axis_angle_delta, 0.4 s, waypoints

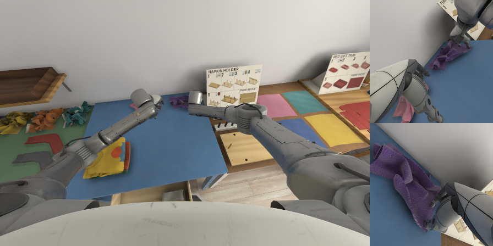R 788 -91 798, 2 -21 -98, 100 -4 3, 22, tips 14 24 135, 16 78 136, 7 47 80, -11 43 71. L 671 164 893, 3 -1 -100, -97 26 -3, 73, tips 9 10 133, 16 -111 135, 7 -47 81, -11 -44 72. Base. Head 0 54. Camera 129 1 1500, 58 0 -81, 0 -100 0

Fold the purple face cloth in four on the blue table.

right position: 0.4 0.0 -0.3; rotation: 0.30 -0.94 -0.16 0.2; gripper: 0.4; thumb: 0.2 1.5 -0.3; index: 0.2 -1.4 -0.3; middle: 0.0 0.0 -0.4; ring: 0.0 0.0 -0.3
left position: 0.1 -0.1 0.0; gripper: 7.3; thumb: 0.0 0.0 0.0; index: 0.0 -0.1 0.0; middle: 0.0 0.0 0.0; ring: 0.0 0.0 0.0
base: 0.0 0.0 0.0
